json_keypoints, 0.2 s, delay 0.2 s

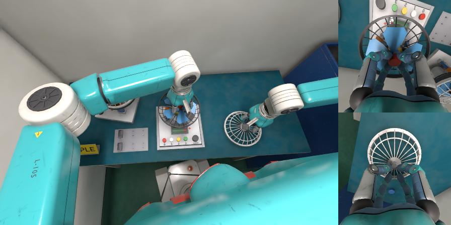R 268 -272 83, 0 0 -100, 88 -47 0, 19, tips 0 -16 123, 16 0 123, 0 16 123, -16 0 123. L 395 -7 160, 0 0 -100, -71 70 0, 18, tips 0 16 121, 16 0 121, 0 -16 121, -16 0 121. Base. Camera 168 91 694, 37 -9 -93, -29 -96 -2
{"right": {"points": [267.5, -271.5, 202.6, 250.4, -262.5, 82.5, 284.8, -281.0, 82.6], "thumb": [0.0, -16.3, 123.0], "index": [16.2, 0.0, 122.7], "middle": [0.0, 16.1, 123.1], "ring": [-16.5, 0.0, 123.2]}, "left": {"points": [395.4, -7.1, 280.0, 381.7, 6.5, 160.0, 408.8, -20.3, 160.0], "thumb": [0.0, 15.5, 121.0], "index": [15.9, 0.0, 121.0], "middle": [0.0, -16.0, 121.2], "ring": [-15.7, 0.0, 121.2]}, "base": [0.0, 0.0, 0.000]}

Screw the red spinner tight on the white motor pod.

{"right": {"points": [267.3, -271.7, 202.5, 250.3, -262.6, 82.5, 284.7, -281.1, 82.6], "thumb": [0.0, -16.4, 123.0], "index": [16.5, 0.0, 122.8], "middle": [0.0, 16.5, 123.2], "ring": [-16.6, 0.0, 123.1]}, "left": {"points": [395.3, -7.5, 280.7, 392.7, 4.2, 160.8, 397.4, -18.5, 160.7], "thumb": [0.0, -9.5, 103.1], "index": [-19.6, 0.0, 91.6], "middle": [0.0, 20.0, 92.2], "ring": [19.3, 0.0, 92.2]}, "base": [0.0, 0.0, 0.001]}
